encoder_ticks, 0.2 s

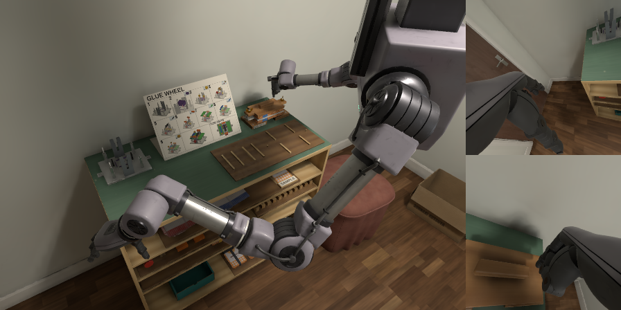R joints -6 46 74 12 -55 70, 378 -690 117, -1 0 -100, 41 -91 0, 0, tips 21 44 80, 20 46 124, 5 43 75, -11 40 66, -27 38 60. L joints 24 24 90 24 -76 0, 592 424 257, 0 0 -100, -100 0 0, 96, tips 15 12 123, 26 -105 124, 5 -106 125, -16 -106 122, -40 -102 103. Torso joints 608. Base. Camera 216 777 954, 20 -73 -65, -96 -26 1
1978,2566,2891,2180,1420,2846,0,21,44,80,20,46,124,5,43,75,-11,40,66,-27,38,60,2317,2323,3069,2323,1179,2046,96,15,12,123,26,-105,124,5,-106,125,-16,-106,122,-40,-102,103,608,0,0,2048

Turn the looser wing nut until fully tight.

1965,2568,2914,2206,1471,2757,0,21,45,81,20,47,124,5,43,75,-11,40,66,-27,38,60,2317,2323,3069,2323,1179,2046,96,15,12,123,26,-105,124,5,-106,125,-16,-106,122,-40,-102,103,608,0,0,2048
